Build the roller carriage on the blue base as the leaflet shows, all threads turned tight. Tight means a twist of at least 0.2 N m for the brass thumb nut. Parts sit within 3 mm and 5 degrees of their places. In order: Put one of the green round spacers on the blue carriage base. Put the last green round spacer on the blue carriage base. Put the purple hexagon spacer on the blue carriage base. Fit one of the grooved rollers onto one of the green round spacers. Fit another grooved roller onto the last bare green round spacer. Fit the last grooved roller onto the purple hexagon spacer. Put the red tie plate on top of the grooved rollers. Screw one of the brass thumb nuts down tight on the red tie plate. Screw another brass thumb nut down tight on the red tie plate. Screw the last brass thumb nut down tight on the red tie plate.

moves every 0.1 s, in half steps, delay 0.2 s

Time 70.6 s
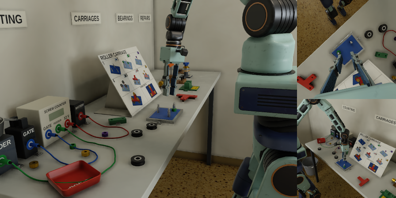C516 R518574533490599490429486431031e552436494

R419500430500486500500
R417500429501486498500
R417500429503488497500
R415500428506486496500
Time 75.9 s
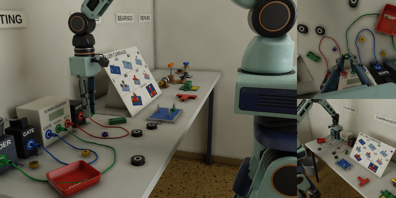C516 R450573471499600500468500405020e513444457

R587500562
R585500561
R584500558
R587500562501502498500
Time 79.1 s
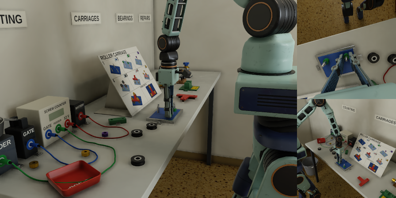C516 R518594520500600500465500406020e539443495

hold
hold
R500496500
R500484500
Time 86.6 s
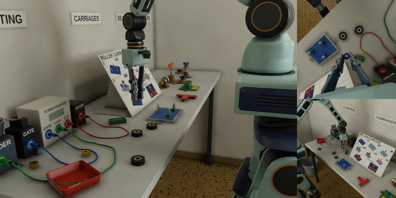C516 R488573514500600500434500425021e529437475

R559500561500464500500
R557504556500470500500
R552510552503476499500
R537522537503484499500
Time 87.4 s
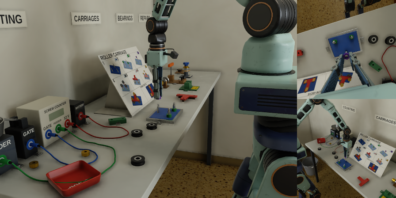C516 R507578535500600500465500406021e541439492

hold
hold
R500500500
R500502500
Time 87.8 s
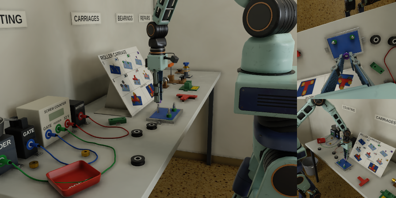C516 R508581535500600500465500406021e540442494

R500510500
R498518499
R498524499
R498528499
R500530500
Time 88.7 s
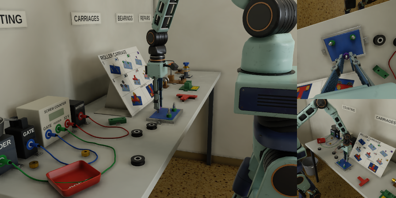C516 R507590535500600500465500406021e537447497

R500504500500500500514
hold
R500500500
hold
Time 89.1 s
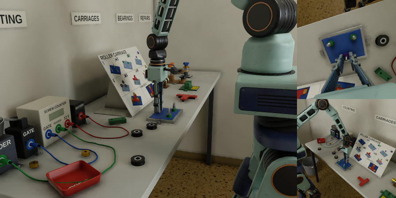C516 R507593535500600500465500406022e536449498

R500498500
R500486500
R500468500
R499444497
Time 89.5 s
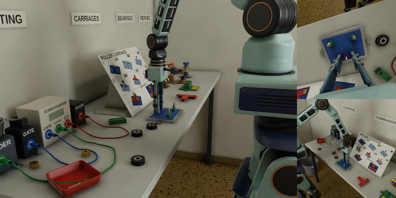C516 R507593535500600500465500406036e536449498

R498430495500500500524
R495440491
R496462490
R496482494
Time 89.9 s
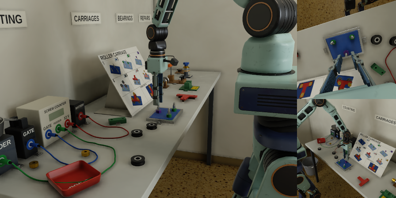C516 R507582534500600500465500406036e540442493

hold
hold
hold
hold
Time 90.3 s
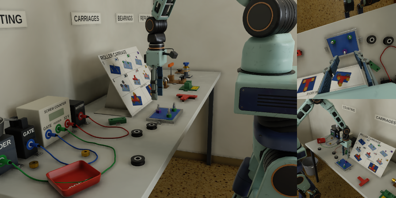C516 R506577533500600500465500406060e541439490

hold
R496490490
R491480475
R478478448
R467486423
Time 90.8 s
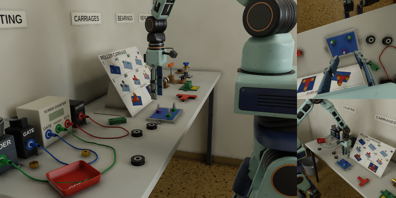C516 R506575532500600500465500406060e541438490

R460492408
R458496403
R458500403
R458502403
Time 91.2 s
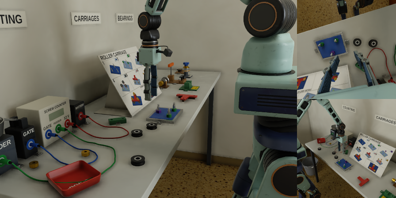C516 R499572514500600501465501406059e539433480

R458504403
R461510406
R469536424
R477564445
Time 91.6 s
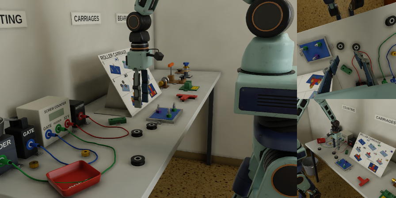C516 R490573493500600501465501406060e533431469

R488572471
R496564490
R501548498
R500536500
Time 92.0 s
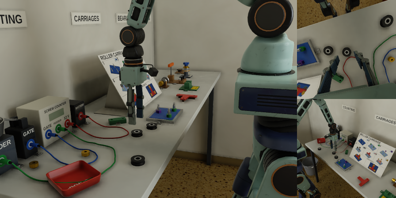C516 R486586483501600501465501406060e523437465

R499518502
hold
hold
hold
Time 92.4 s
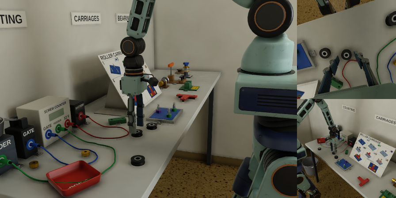C516 R486592483500600500465500406060e518443468

R500510500
R501518498
R501522498
R500520500500500500470
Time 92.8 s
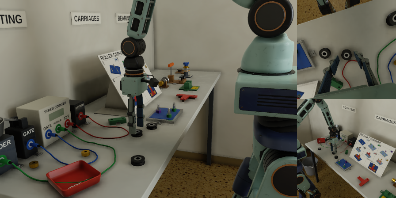C516 R486594483500600500465500406059e518443468

R500514500
hold
hold
R500500500
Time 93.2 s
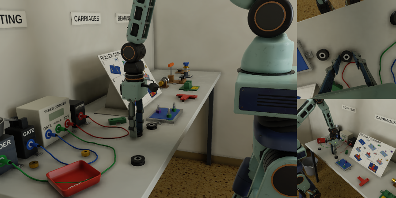C516 R486597483500600500465500406042e516446469

hold
R500498500
R500488500
R500472500
R501450503
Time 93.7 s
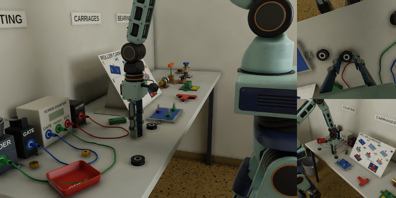C516 R486597483500600500465500406040e516446469

R501434503
R501444503
R501464503
R501484503
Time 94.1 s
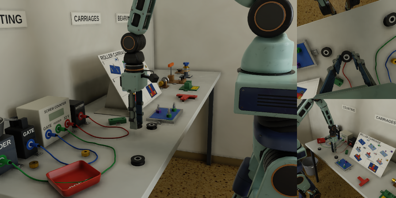C516 R486587483500600500465500406040e522439467

hold
hold
R500500500
R500498500
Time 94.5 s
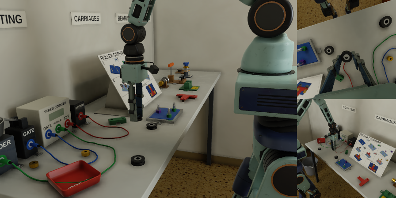C516 R486582484500600500465500406040e525436466

R503486503
R508472512
R522456531
R535452551
R549468570
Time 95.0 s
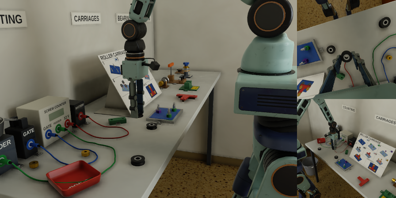C516 R488578485500600500465500406040e527434465

R558490580
R562500586
R562500586
R559500583
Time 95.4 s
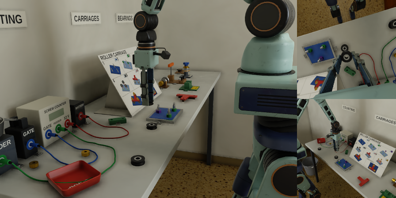C516 R499573501500600500465500406040e537430471

R561500583
R560500585
R560500585
R559504583
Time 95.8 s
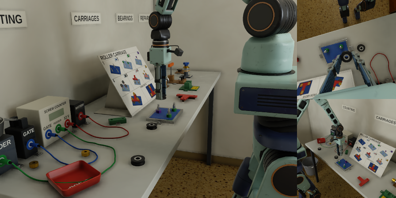C516 R512572520500600500465500406040e544431481

R556510575
R538522550
R519534527
R504538510
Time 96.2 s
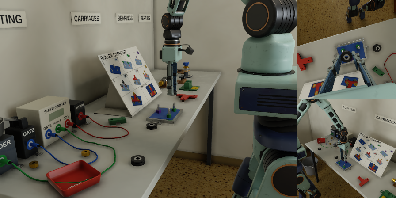C516 R524575538500600499465499406040e551435493

R502534501
R501518498
hold
hold
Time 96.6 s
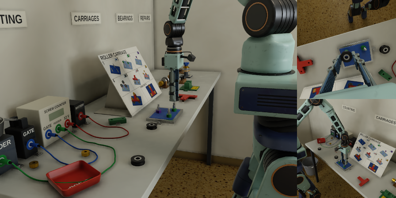C516 R525582539500600500465500406040e550439497

R498506499
R497512501
R499518502
R500522500
R500524500
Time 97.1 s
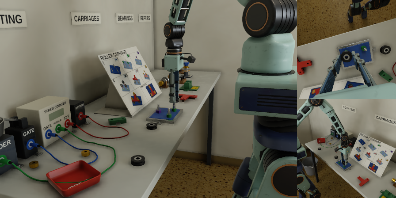C516 R525583539500600500465500406040e549440498

R500524500
R500522500
R500518500
R500510500
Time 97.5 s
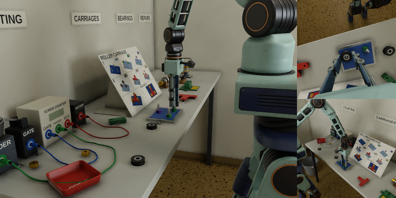C516 R525588539500600500465500406040e548443500

R500502500500498500514
hold
R500500500500500500500
R500500500
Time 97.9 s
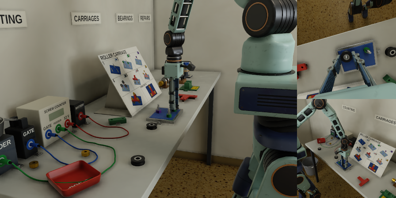C516 R525590539500600500465500406042e547445501

R500498500
R500484500
R501464498
R497440492
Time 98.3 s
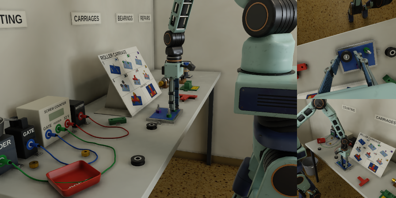C516 R525590539500600500465500406055e547445501

R494426482500500500504
R490440476
R491466475
R494488482
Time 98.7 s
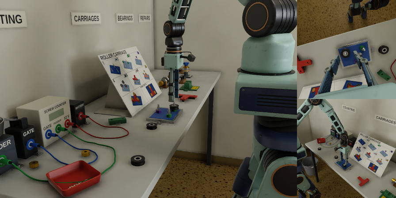C516 R524579537500600501465500406056e550437494

hold
hold
hold
hold
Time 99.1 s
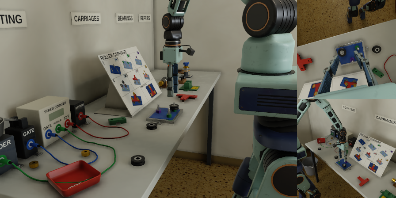C516 R523574533500600501465501406059e551433490

hold
R495496485
R488492467
R478490439
R470494414
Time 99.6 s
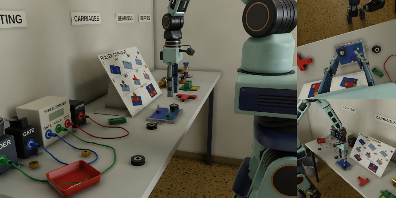C516 R523574532500600500465500406059e551433490

R465498401
R463498396
R465498397
R464500394
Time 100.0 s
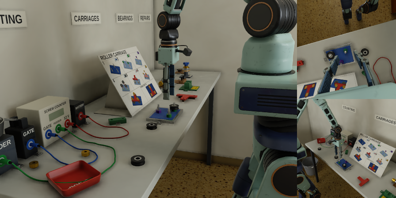C516 R517573516500600501465501406059e547429480

R465500397
R463500396
R465500397
R465500397
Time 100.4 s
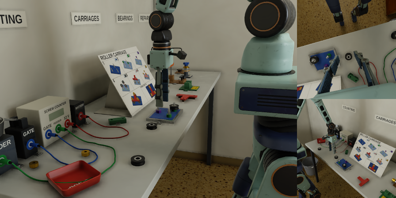C516 R509572493500600501465501406059e542425468

R465500397
R462500398497500501500
R463500396
R463500396
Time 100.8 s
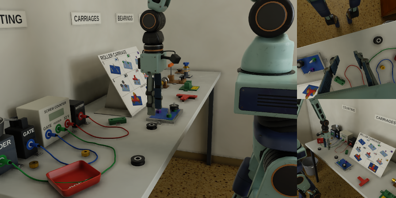C516 R502573470500600501465501406059e538424455

R465504397
R465512401
R469536412
R475560429
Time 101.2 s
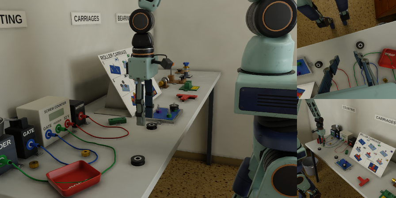C516 R494573448500600501465501406059e534425443

R485570457
R495564485
R501552498
R501538503
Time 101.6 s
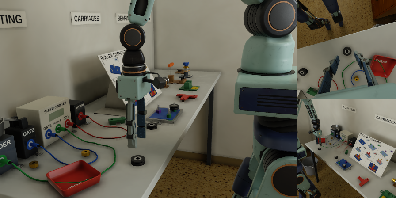C516 R489584432501600501465501406059e523433434

R500518500
R500506500
hold
hold
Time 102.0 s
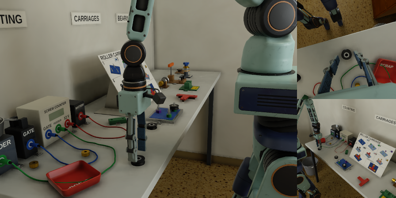C516 R489592432500600500465500406059e516439434

R500508500
R500518500
R500522500
R500520500500500500471
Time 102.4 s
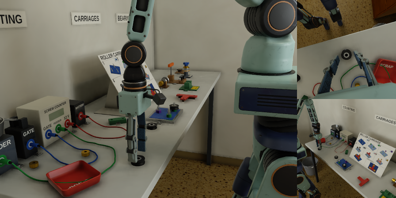C516 R489593432500600500465500406059e516440434

R502514501
hold
hold
R500500500
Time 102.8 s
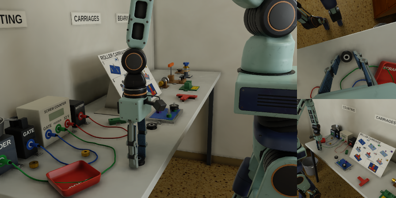C516 R489597432500600500465500406049e513443434

hold
R500498500
R500488500
R500472500
